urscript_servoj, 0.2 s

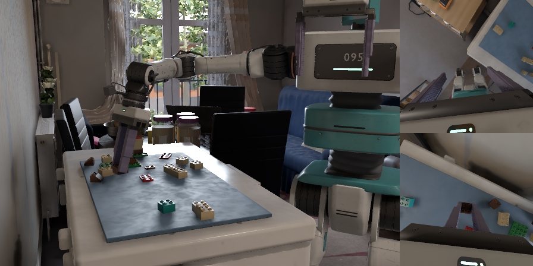R joints 69 82 -72 93 -102 75 37, 471 -542 76, 25 -12 -96, -42 -91 0, 31. L joints 122 9 -84 84 121 -103 81, 373 -15 339, 0 0 -100, 0 -100 0, 128. Torso joints 379. Base. Camera 1314 152 371, -87 -46 -19, -47 88 0
servoj([1.2104, 1.4392, -1.2579, 1.6278, -1.7869, 1.3027, 0.6455]) # right
rq_move(194) # right
servoj([2.1306, 0.1526, -1.4584, 1.4707, 2.1168, -1.7988, 1.4148]) # left
rq_move(0) # left
set_torso([0.379])
set_base([0.000, 0.000, 0.0000])

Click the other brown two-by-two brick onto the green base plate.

servoj([1.1703, 1.5702, -1.2615, 1.6376, -1.7354, 1.2466, 0.6085]) # right
rq_move(210) # right
set_base([0.000, 0.000, 0.0002])
